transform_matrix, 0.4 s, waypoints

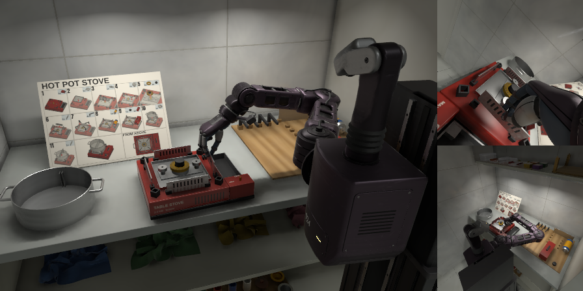R 299 -389 113, 10 1 -100, 97 21 10, 0, tips 12 33 105, 19 46 105, 6 44 106, -9 36 47, -18 35 43. Base. Camera 407 556 643, -13 -87 -47, -99 14 1
matrix: -0.212 0.972 0.099 0.299 0.977 0.212 0.009 -0.389 -0.012 0.099 -0.995 0.113; gripper: 0.000; thumb: 0.012 0.033 0.105; index: 0.019 0.046 0.105; middle: 0.006 0.044 0.106; ring: -0.009 0.036 0.047; little: -0.018 0.035 0.043
base: 0.000 0.000 0.000

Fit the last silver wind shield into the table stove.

matrix: -0.289 0.952 0.097 0.298 0.957 0.288 0.028 -0.388 -0.002 0.101 -0.995 0.110; thumb: 0.012 0.043 0.101; index: 0.019 0.042 0.104; middle: 0.005 0.038 0.103; ring: -0.009 0.036 0.046
